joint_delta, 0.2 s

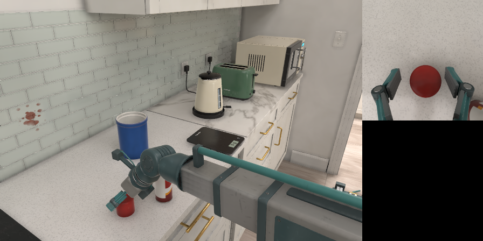R joints 101 84 74 74 12 -46 161, -56 -737 52, 3 -63 -78, -100 -5 0, 78. Torso joints 715. Base. Camera 376 -254 595, -77 -48 -42, -53 85 0

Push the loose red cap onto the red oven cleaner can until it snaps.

R500476502502505523492500
